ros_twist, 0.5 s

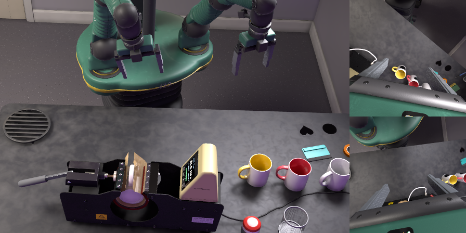R 413 -185 404, -7 25 -97, 35 91 21, 110. L 509 171 390, 0 0 -100, 0 100 0, 110. Base. Camera 1661 -726 1636, -60 33 -73, 42 91 6

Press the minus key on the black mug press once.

right_twist: {linear: {x: 0.190, y: -0.055, z: -0.117}, angular: {x: 0.64, y: 0.42, z: -1.00}}
right_gripper: {position: 0.110}
left_twist: {linear: {x: 0.000, y: -0.001, z: 0.000}, angular: {x: 0.00, y: 0.00, z: 0.00}}
left_gripper: {position: 0.110}
cmd_vel: {linear: {x: 0.000, y: 0.000}, angular: {z: 0.000}}
